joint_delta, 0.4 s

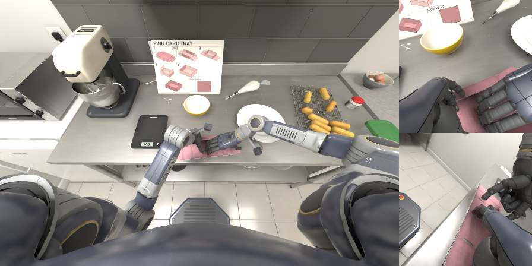R joints 54 68 -115 89 107 -49 -76, 388 -124 -4, 1 2 -100, -14 99 2, 96, tips 15 -37 105, 21 129 107, 4 131 108, -12 131 104, -31 125 83. L joints -17 7 -13 106 1 -83 47, 405 -12 42, -17 -40 -90, -96 -12 24, 50, tips 15 -4 124, 16 -95 125, 6 -44 75, -10 -40 66, -21 -39 60. Torso joints 694. Base. Head 0 58. Camera 98 -2 641, 53 0 -85, 0 -100 0

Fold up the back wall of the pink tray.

R478506486489478511531500t499506505m496484508r500500500l500500500 L503524503496512470496494t501500500i499513501m500500500r500500500l500500500 T499 B500500500
